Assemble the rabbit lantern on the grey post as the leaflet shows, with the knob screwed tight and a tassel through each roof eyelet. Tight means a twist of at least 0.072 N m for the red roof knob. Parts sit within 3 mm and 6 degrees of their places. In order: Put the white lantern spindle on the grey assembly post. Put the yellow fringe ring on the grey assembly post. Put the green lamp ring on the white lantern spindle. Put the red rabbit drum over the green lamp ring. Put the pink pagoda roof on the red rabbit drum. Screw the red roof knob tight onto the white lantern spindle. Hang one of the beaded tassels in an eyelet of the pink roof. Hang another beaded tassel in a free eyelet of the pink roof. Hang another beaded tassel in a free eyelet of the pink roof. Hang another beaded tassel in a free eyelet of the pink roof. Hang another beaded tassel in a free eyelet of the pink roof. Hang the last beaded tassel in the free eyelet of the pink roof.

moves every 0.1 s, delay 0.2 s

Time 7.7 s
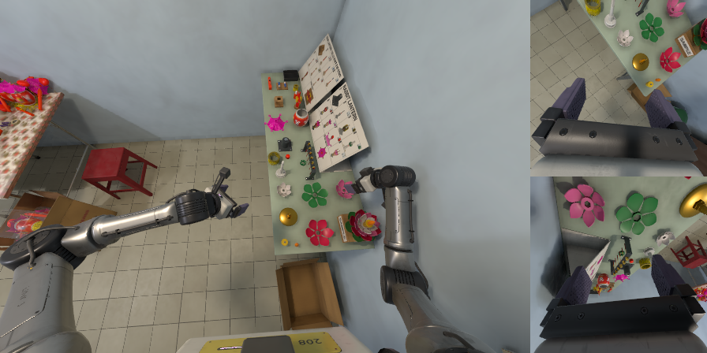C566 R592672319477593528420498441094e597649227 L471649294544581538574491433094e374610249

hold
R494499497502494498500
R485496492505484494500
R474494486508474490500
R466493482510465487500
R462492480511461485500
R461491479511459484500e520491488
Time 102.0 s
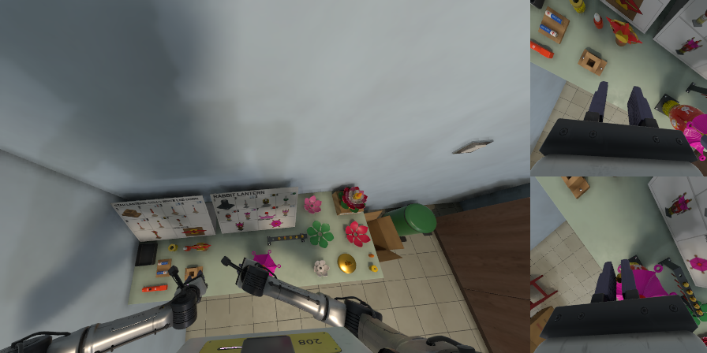C566 R479708235465593511531500595012e572658203 L432705228482591537590500545034e372622192

R500510500
R500504500500500500514
R500500500500500500512
hold
R500500500
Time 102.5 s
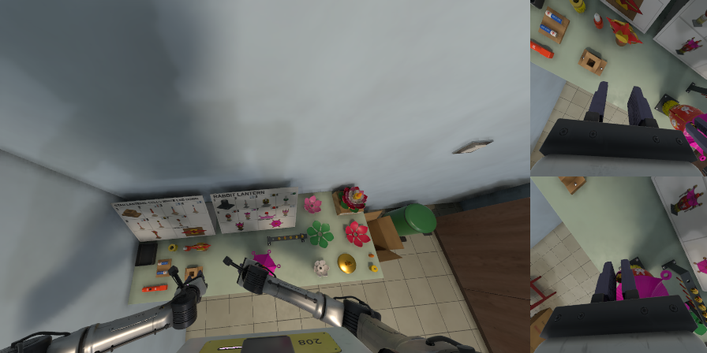C566 R479713235465593511531500595015e571658203 L432705228482591537590500545034e372622192

hold
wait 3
R505489499
R509480501500500501503
R512484515500501500500
R511493533500503500500
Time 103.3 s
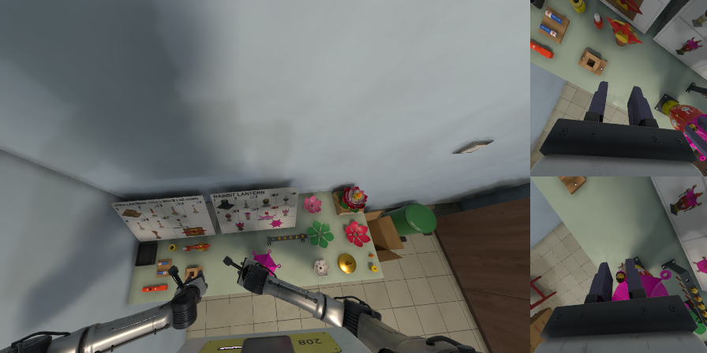C566 R480710235464593511531501595024e574657203 L432704228482591537590500545034e372622192

R504497545500503500497
R497499549500502500500
R493500550500502500500
R496502549500503500500
R508508543500503500500
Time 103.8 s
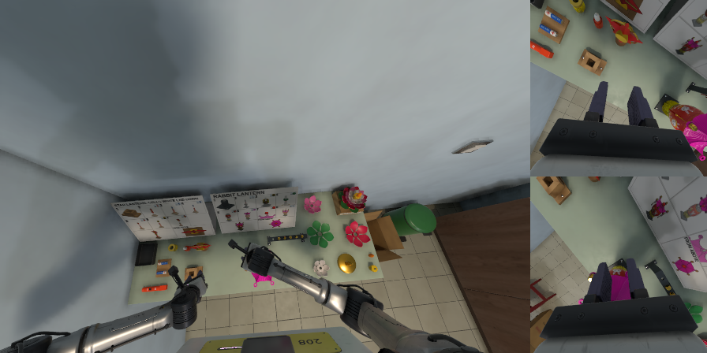C566 R482707255464593512534501594027e571657216 L432705228482591537590500545034e372622192

R520514535500504500500
R534519518
R541522502501503500500
R544523492501503500500
R543523489500502500500
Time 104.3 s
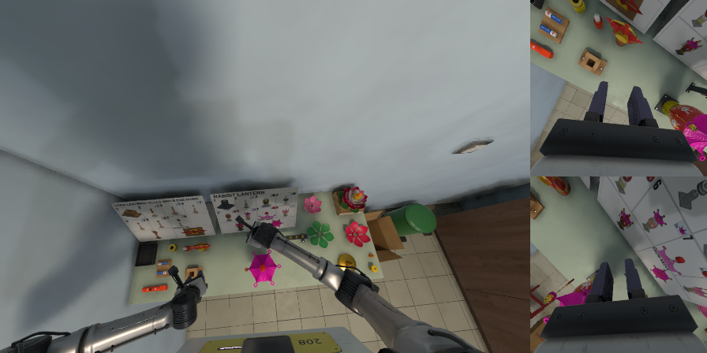C566 R491713272465593514539501592022e578656222 L432704228482591537590500545034e372622192

R541522492500502500500
R539520495500502500500
R530516501500502500500
R520512505500502500500
R509506505
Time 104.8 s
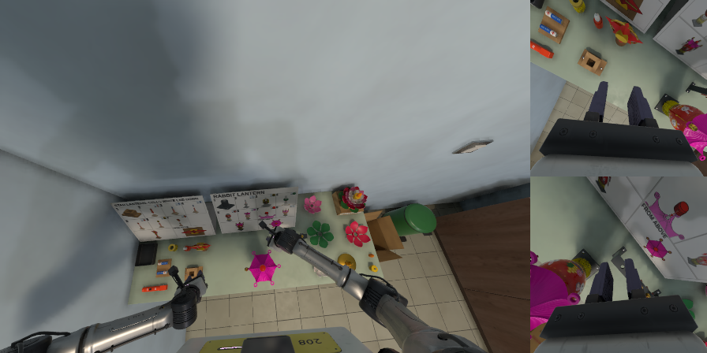C566 R513725268466593516543500590022e592653216 L432705228482591537590500545034e372622192

hold
hold
hold
R500509500
R501518500
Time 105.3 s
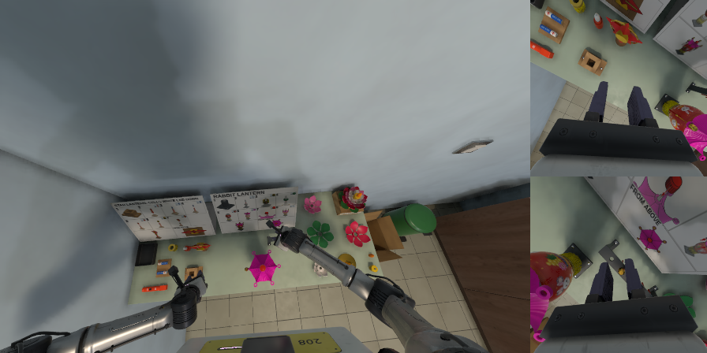C566 R517727269466593516545500590022e593653216 L432705228482591537590500545034e372622192

R501520500
R500516500
R500510499
R500504499500500499500
hold
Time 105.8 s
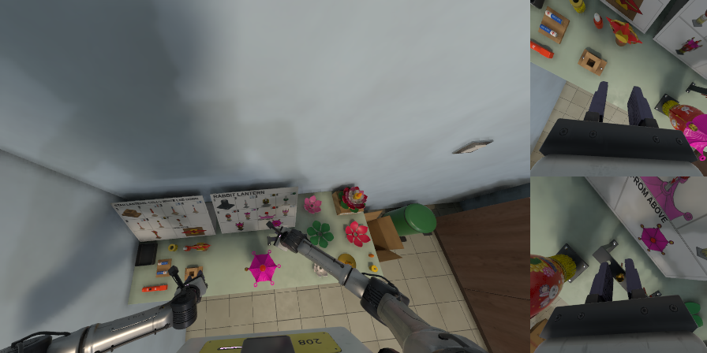C566 R517735269466593516545501590022e590654217 L432705228482591537590500545034e372622192

hold
hold
R501501500500500500487
hold
hold
hold
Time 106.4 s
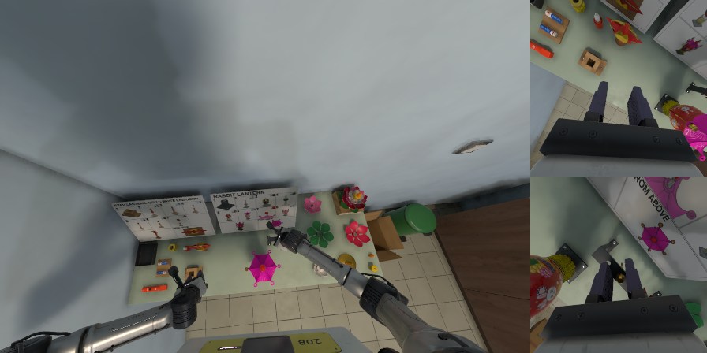C566 R517736269467593517545500590022e589654217 L432705228482591537590500545034e372622192

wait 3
R500500500500500500496
hold
hold
R500488500
R500476500
R500464500
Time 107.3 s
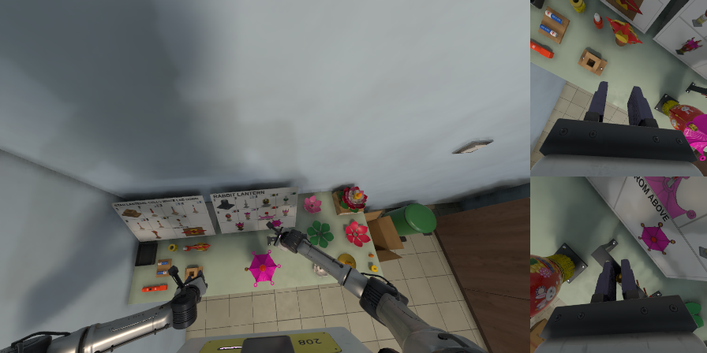C566 R517735269467593516545500590012e590654217 L432705228482591537590500545034e372622192

R499457500
R498453500
R495452498
R488454494500501500500
R481456490
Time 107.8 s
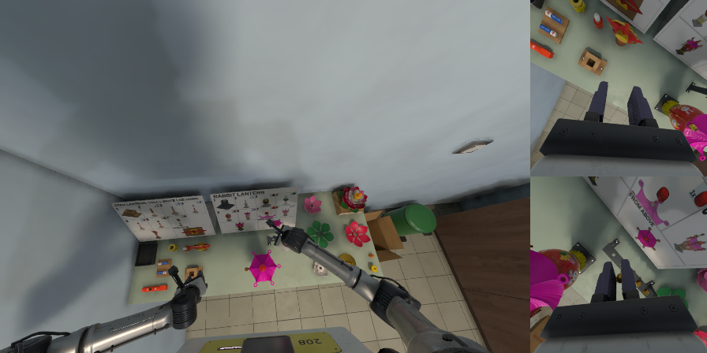C566 R517714269467593517545500589012e598651216 L432705228482591537590500545034e372622192

R476458487500502500500
R473461485
R468470482500502500500
R464480481500502500500
R463496480500502500500
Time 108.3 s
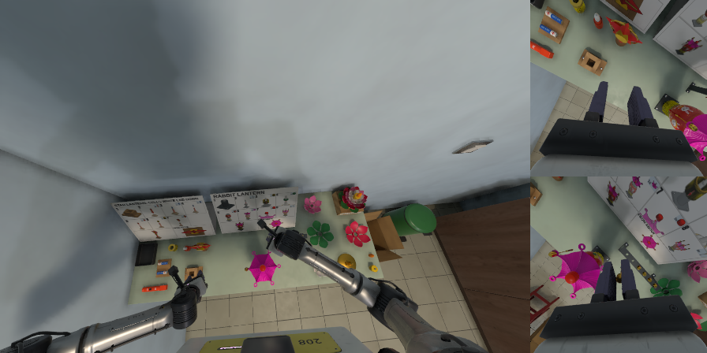C566 R506691263467593518547500588012e590654213 L433705228482591537590500545034e372622192

R466508481500502500500
R472508484500502501500
R480503488
R490500494
hold
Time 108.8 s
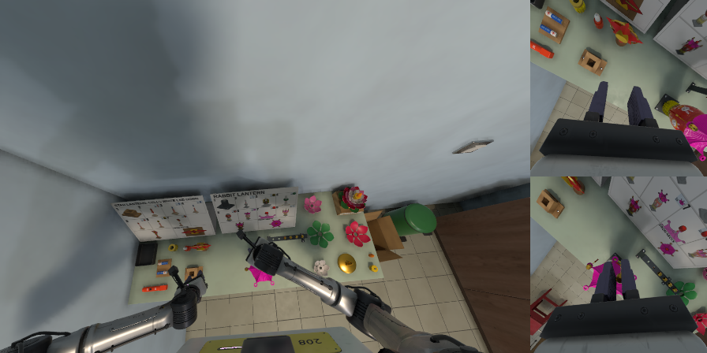C566 R488691253468593519550500586012e576657208 L432704228482591537589500545034e372622192

hold
R500500500
R500501500
R500506500
R500511499
R500514499
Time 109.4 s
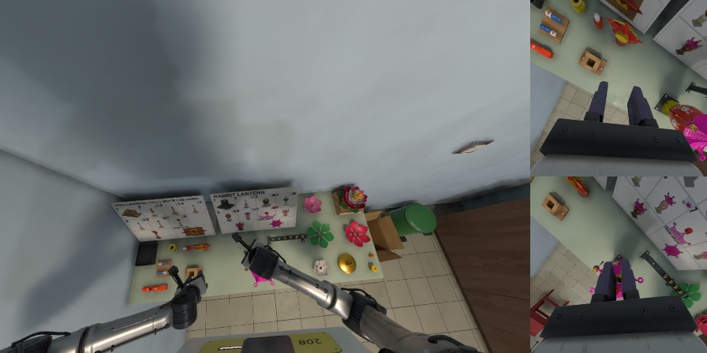C566 R487691252467593519550500586012e575657208 L432705228482591537590500545034e372622192

R501514500
R503512502
R504511503
R503513502
R501516501
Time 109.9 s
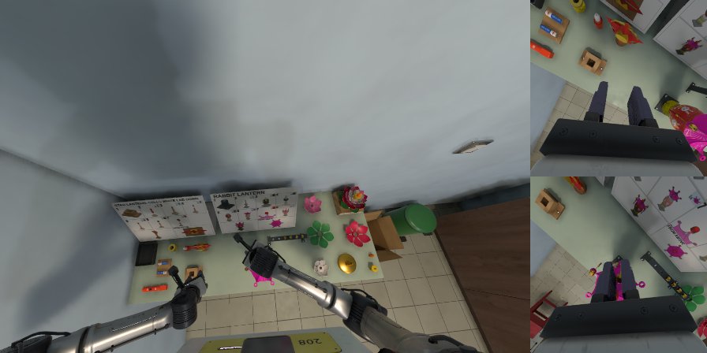C566 R488698252467593519550500586012e576657208 L432705228482591537590500545034e372622192

R500522500500500499500
R500526500
R500524499
R500519499
R500511500
